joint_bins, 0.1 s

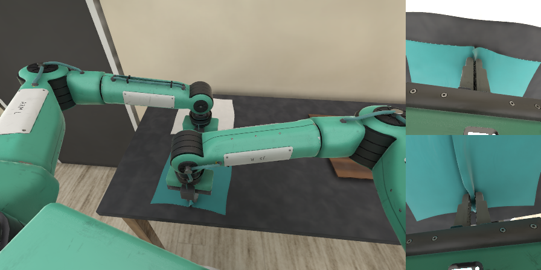R joints 87 -3 -98 109 -95 83 -78, 343 141 13, -1 0 -100, 20 -98 -1, 9. L joints 89 44 -99 111 85 -81 78, 537 184 13, 1 0 -100, 19 -98 0, 2. Torso joints 528. Base. Head 20 46. Camera 130 29 520, 65 24 -72, 34 -94 0

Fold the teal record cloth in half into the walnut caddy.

128 127 128 128 129 129 128 14 128 128 128 128 128 128 128 0 128 128 128 128 128 128
